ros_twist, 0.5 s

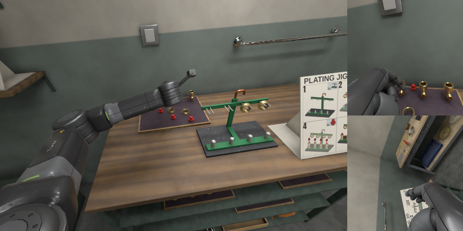R 409 -258 1339, 91 40 10, 40 -81 -43, 96, tips 15 -12 123, 21 106 124, 4 106 125, -13 107 122, -28 104 102. L 624 385 967, 61 3 -79, -34 -89 -30, 38, tips 15 -11 124, 15 -83 125, 6 -44 74, -10 -41 66, -21 -38 59. Base. Head 33 32. Camera 125 49 1316, 64 46 -61, 54 -84 -6

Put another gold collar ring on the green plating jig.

right_twist: {linear: {x: 0.000, y: 0.000, z: 0.000}, angular: {x: 0.00, y: 0.00, z: 0.00}}
right_gripper: {position: 0.096}
right_thumb: {thumb_x: 0.000, thumb_y: 0.000, thumb_z: 0.000}
right_index: {index_x: 0.000, index_y: 0.000, index_z: 0.000}
right_middle: {middle_x: 0.000, middle_y: 0.000, middle_z: 0.000}
right_ring: {ring_x: 0.000, ring_y: 0.000, ring_z: 0.000}
right_little: {little_x: 0.000, little_y: 0.000, little_z: 0.000}
left_twist: {linear: {x: 0.034, y: 0.076, z: -0.121}, angular: {x: -0.50, y: -0.08, z: 0.43}}
left_gripper: {position: 0.038}
left_thumb: {thumb_x: 0.000, thumb_y: 0.000, thumb_z: 0.000}
left_index: {index_x: 0.000, index_y: 0.000, index_z: 0.000}
left_middle: {middle_x: 0.000, middle_y: 0.000, middle_z: 0.000}
left_ring: {ring_x: 0.000, ring_y: 0.000, ring_z: 0.000}
left_little: {little_x: 0.000, little_y: 0.000, little_z: 0.000}
cmd_vel: {linear: {x: 0.000, y: 0.000}, angular: {z: 0.000}}
head: {pan: 0.00, tilt: 0.00}
